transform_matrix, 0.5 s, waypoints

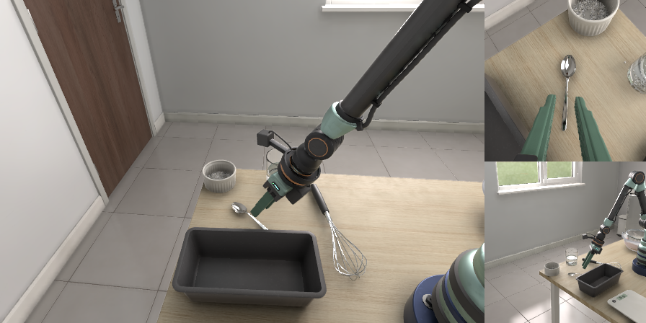R 378 94 64, 44 11 -89, 10 -99 -7, 26. Camera 84 379 489, 63 -50 -60, -63 -78 -1
matrix: 0.894 0.096 0.438 0.378 0.054 -0.993 0.109 0.094 0.445 -0.074 -0.893 0.064; gripper: 0.026

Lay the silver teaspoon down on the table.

matrix: 0.847 0.105 0.522 0.377 0.045 -0.991 0.126 0.094 0.530 -0.083 -0.844 0.157; gripper: 0.080
